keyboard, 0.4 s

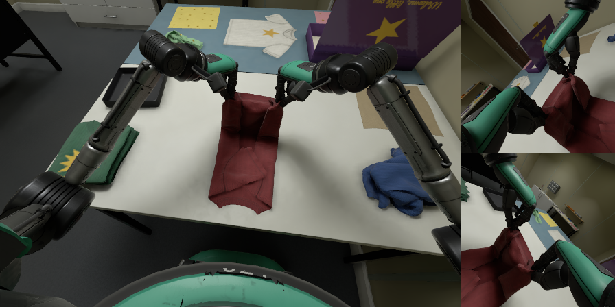R 128 356 393, -10 98 18, -46 -21 86, 0, tips 14 37 125, 21 51 126, 4 53 126, -13 47 122, -28 48 110. L -9 353 415, 14 98 16, -65 21 -73, 0, tips 15 -40 125, 21 -50 126, 4 -50 126, -12 -48 122, -28 -49 110. Base. Head 6 51. Camera 1297, -1 84 54, 100 1 0

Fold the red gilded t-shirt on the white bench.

R> a5 r20 s35 i2 j2 x1 L> a6 r19 s35 i2 l2
